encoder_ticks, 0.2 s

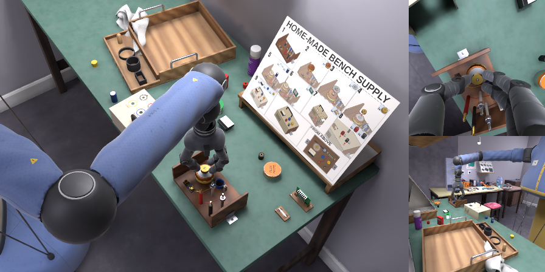R joints 89 48 -102 100 -78 -3 147, 757 -319 78, 0 0 -100, 100 -8 0, 22, tips 0 -23 177, 15 21 178, -15 21 178. Torso joints 739. Base. Camera 608 -993 1159, 13 58 -80, 98 -22 0
3062,2591,892,3185,1160,2017,3718,22,0,-23,177,15,21,178,-15,21,178,739,0,0,2048

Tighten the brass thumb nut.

3083,2592,864,3191,1177,2023,3456,23,0,-24,177,15,21,178,-15,22,178,737,0,0,2048
